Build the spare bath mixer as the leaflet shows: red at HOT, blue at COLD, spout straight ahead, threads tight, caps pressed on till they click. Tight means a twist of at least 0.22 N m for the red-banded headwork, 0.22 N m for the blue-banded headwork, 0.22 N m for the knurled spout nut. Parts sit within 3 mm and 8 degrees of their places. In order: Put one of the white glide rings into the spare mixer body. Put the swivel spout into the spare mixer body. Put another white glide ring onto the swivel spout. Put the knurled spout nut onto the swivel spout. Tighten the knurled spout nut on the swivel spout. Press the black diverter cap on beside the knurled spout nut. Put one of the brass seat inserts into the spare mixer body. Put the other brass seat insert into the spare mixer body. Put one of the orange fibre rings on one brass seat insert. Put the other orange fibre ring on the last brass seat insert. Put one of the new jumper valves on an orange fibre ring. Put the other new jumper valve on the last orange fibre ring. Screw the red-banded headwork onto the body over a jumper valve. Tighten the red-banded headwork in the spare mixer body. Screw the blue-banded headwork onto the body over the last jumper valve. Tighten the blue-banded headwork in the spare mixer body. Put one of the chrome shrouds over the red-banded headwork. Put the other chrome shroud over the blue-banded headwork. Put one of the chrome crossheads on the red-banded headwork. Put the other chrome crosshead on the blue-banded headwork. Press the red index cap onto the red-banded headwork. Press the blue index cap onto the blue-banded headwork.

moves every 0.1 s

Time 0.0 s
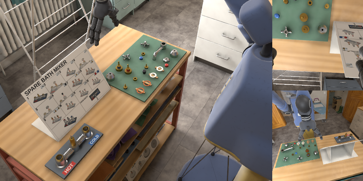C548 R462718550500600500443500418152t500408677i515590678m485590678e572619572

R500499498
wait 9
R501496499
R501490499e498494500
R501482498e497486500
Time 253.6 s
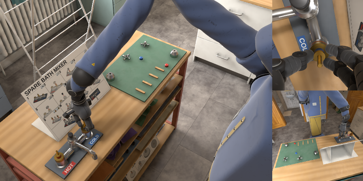C548 R440772444500600500439500579019t500483677i515524679m485523679e522615478

R500499499500502500500t500505497i500493498m500493498e497512513
R500499499500503500500t500510496i500489497m500489497e497511511
R501499498500505500500t500513494i500487496m500487495e497512512
R501499497500510500500m500488496e496517517
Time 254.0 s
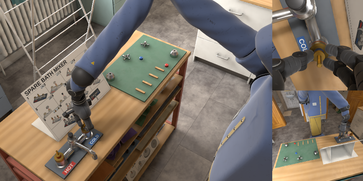C548 R440772444500600500443500582018t500483676i515523678m485522679e522618483

R500499497500519500500t500513495e495523523
R499499497500534499500
R499499497499547499500
R498499498499554500500
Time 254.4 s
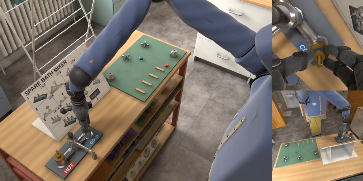C548 R439772444500600500485500599017t500483676i515524678m485522679e521626492

R498499498500555500500
R498499499500555500500
R498499499500555500500
R498499500500555500500e497524516
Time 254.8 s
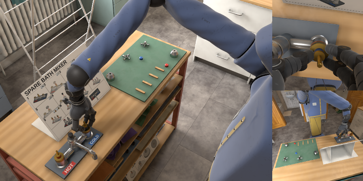C548 R439772444500600500560499580017t500483676i515523678m485522679e520636500

R498499500500554501500
R498499501500554501500
R499499501500553501500
R499499502500550500500e499515508
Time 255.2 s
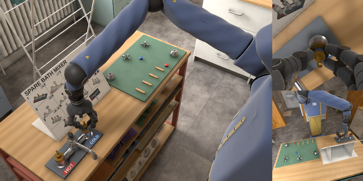C548 R438772444500600500599500515017t500483676i515523679m485522679e519646506

R499499501500547500500e499511505
R500499501501545501500
R501499502501547501500
R501499502501550501500e499519509
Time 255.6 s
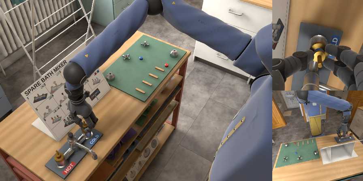C548 R438772445501600500586499449017t500483676i515523679m485522679e519651509

R502499502501552500500
R502499501501552500500
R502499501501551500500e499518506
R503499500501551500500
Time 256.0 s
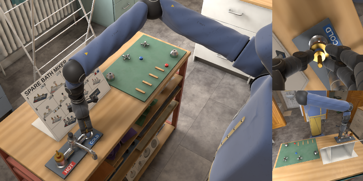C548 R439772445500600499528499404017t500483676i515524679m485522679e519659513

R503499500502550500500
R503499499502550500500e498516503
R504499499501550500500
R503499498501547500500
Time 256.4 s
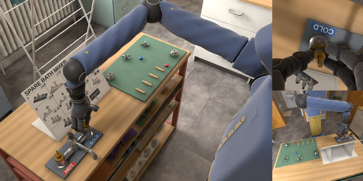C548 R439772445499600499457499410017t500484676i515524679m485523679e520665516

R503499498501545499500e498511500
R503499497501544499500e497500495
R503499497501544499500e497495494
R503499497501544499500
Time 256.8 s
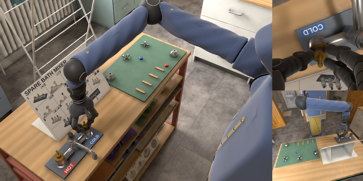C548 R440772445499600499411499455017t500484676i515524679m485523679e520666516

R502499497501544499500e497509498
R502499496501545499500e497501495
R501499496500540499500e497493493
R501499497500523499500e498494495
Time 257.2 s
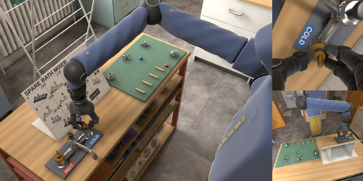C548 R440772445499600500401499516017t500484676i515524679m485523679e519666516

hold
R501499498500501499500
hold
hold
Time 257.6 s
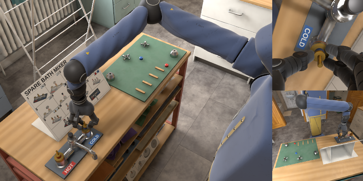C548 R440772445499600500403499523017t500484676i515524679m485523679e519666516

R501499497500499499500t500511495i500488496e498498496
R501499497500498499500t500505497i500492497m500492497e499493496
R501499497500497499500t500496500i500497499m500498499e499490495
R501499498500493499500t500491500i500501499m500502499e499489494
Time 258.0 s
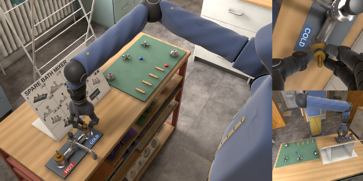C548 R440772445499600500402499521019t500482676i515524679m485523679e519662515

R501499498500476499500t500491501
R500499499500459500500e500486494
R499499500500451500500t500498500m500500499
R499498501500449500500
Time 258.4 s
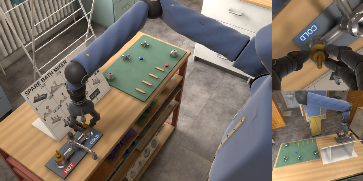C548 R440772444500600500404500471028t500474677i515525678m485525678e519656512

R499499500500449500500e500484492
R499498500500449500500
R500498499500450500500e500483490
R500499499500452500500
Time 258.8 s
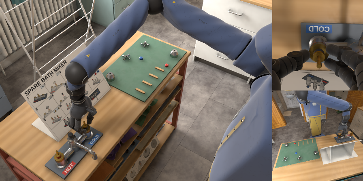C548 R439772445500600500448500414028t500474676i515525678m485525677e520648509

R500499499500455500500e499493494
R499499499500455500500
R499499499500451500500
R500498498500448500500e500483488
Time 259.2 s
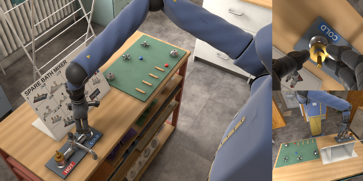C548 R439772445500600500515500401028t500474676i515525678m485525677e520643506

R500498498500447500500
R500498498500447500500e500481484
R500499499499448500500
R500499498499447500500e500482483
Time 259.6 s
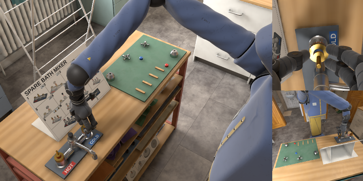C548 R439772445500600500579500439028t500474676i515525678m485525677e520635500

R500498499500447500500
R500498498500447501500
R500498497499446501500e501481479
R501499498500445500500
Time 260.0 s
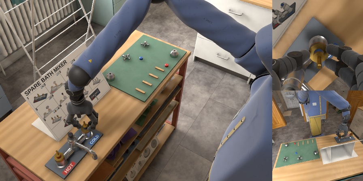C548 R438772444500600500599500513028t500474676i515525678m485525677e521626491

R501498498500445500500
R501498498500445500500
R501498498499444500500e501484475
R502499498499444500500
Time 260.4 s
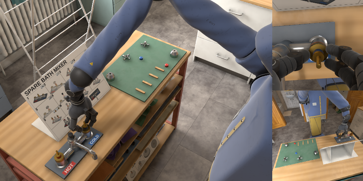C548 R439772444500600500559500581028t500474676i515525678m485525677e521617480

R502498498500444501500
R502499498500445500500
R502498498499446500500
R502499498499447500500e499496485
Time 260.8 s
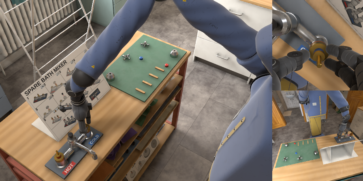C548 R439772444500600500482500598028t500474676i515525678m485525677e522611469

R502498499500451500500e499500495
R502499499500468500500
R501499499500487500500
hold
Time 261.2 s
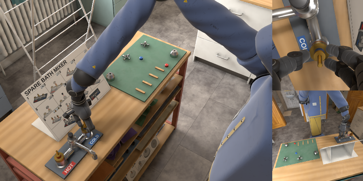C548 R440772444500600500438500579028t500474676i515525678m485525677e523610467

R500499498500500500500
Rt500502500i500498500m500499500
Rt500504500i500496500m500497500e498506508
R501498499500501500500t500504500i500501500
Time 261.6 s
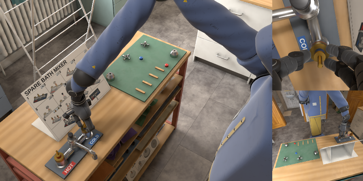C548 R440772443500600500439500579026t500477676i515525678m485524678e523610468

R501499499500502500500t500504500i500501500m500501500e497506509
Rt500504500
R500499498500502500500t500504500
R500499499500502500500t500504500
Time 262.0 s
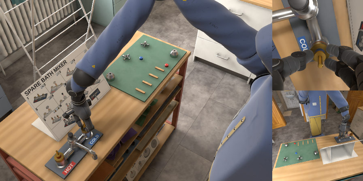C548 R440772443500600500441500581021t500481676i515525678m485525678e522611470

R500499499500502500500t500504500
R501499499500503500500t500504500
R500499499500509500500t500502499i500498499m500499500
R500499499500516500500t500505497i500494498m500495499
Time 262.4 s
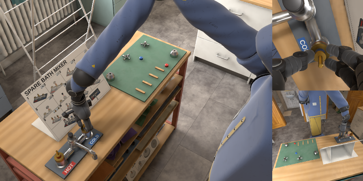C548 R440772443500600500449501586020t500483676i515525678m485525678e522612471

R499499499501530500500t500510495i500490497m500491497
R499499499501546500500t500512495i500490497m500490497
R498499498500555500500
R498499499500557500500i500490497e496522527
